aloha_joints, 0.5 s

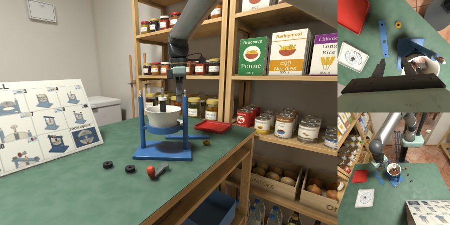R joints 33 48 4 61 -3 70 -70, 604 -345 185, 0 0 -100, -65 76 0, 48. Torso joints 578. Base. Camera 166 212 292, 65 -73 -22, -75 -66 -2
[0.582, 0.844, 0.068, 1.069, -0.059, 1.230, -1.224, 0.43, 0.578, 0.000, 0.000, 0.000]

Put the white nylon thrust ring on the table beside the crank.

[0.498, 0.648, 0.088, 1.196, -0.056, 1.298, -1.145, 0.43, 0.578, 0.000, 0.000, 0.000]
